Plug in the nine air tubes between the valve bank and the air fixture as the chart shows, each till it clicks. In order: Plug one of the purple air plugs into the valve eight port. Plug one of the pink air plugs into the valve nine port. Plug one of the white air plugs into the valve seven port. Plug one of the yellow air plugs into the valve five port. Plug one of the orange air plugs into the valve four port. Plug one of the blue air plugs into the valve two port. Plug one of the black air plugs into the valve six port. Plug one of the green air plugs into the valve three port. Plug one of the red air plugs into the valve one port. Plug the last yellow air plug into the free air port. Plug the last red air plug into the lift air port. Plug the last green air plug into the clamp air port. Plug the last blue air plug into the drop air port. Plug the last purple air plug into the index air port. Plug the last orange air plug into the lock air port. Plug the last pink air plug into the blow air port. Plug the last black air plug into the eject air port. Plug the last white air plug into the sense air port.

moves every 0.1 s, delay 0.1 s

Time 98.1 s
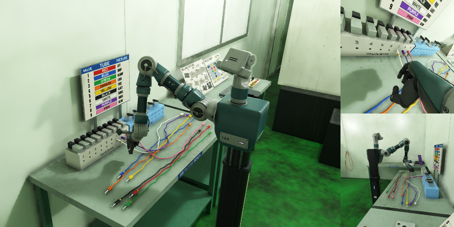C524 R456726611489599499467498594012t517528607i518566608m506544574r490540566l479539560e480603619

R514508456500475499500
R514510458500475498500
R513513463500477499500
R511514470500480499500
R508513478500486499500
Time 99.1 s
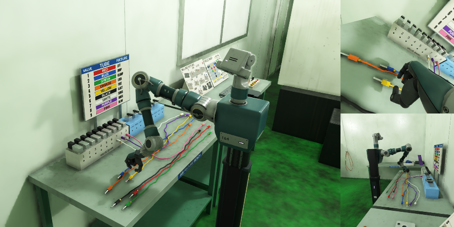C524 R464734581494600493419500558012t517528607i518566608m506544574r490540566l479539560e473624621

R501501500500499500500
R500504497500497500500
R499508494500495499500
R497513492500493499500
R497516491500492500500
R498516494
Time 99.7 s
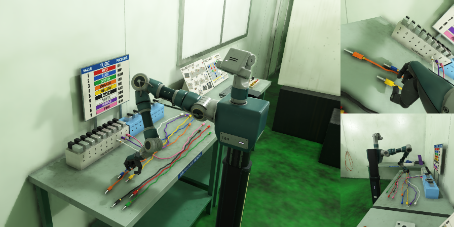C524 R463737579496600493415501553012t517528607i518566608m506544574r490540566l479539560e472627621

R500513497
R501508500
hold
hold
hold
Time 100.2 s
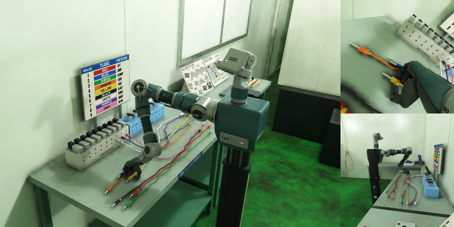C524 R463743578496600492413500549012t517528607i518566608m506544574r490540566l479539560e472635623

Rt500505500i500495500
R501499500
Ri501494500
Rt500502500i501494500
Ri501494500
R501499500t500502500i500499500
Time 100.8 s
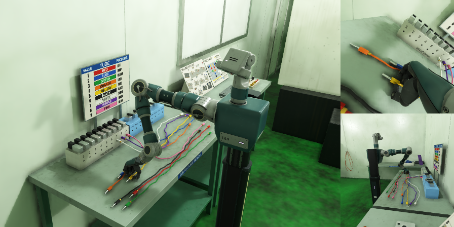C524 R463743578496600492413500549004t517533607i518559608m506544574r490540566l479539560e472635623

Rt500502498i500496497m500500499r500500499l500500499
Rm500500498r500500498l500500498
Rt501504497i501494497
R501499500m500500498r500500498l501500498
R501497500t500505498i501493497m500500498r500500498
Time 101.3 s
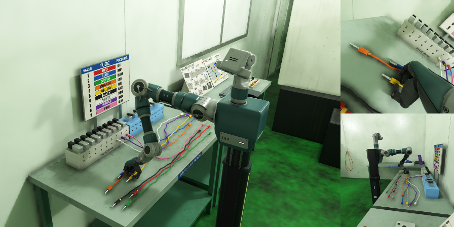C524 R463743578496600492413500549003t518533606i518558608m507544572r490540564l478539558e472635623

R501494499m500500498l500501498
R501489501500502500500t500506497i501492496m500500498r500501498
R500485504499505500500
R497481509499511500500t501508496i502491495m500500498
R495480514499518500500
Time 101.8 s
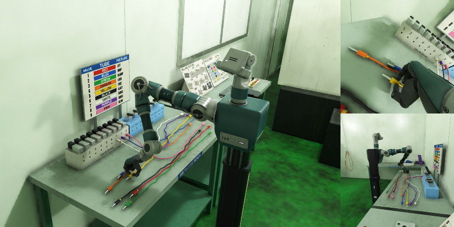C524 R462739579496600492415500552003t518533607i518558609m507544569r490541561l478540556e472630622

R493480518498523500500t500509495i502490494r500500499l501500499
R492482521498525500500
R490484523499526500500t500510494i502489493m500500499r500500498l500500499
R489487524499527500500
R489491526498527500500t501511494i503488493m500500498r500501499l500500499
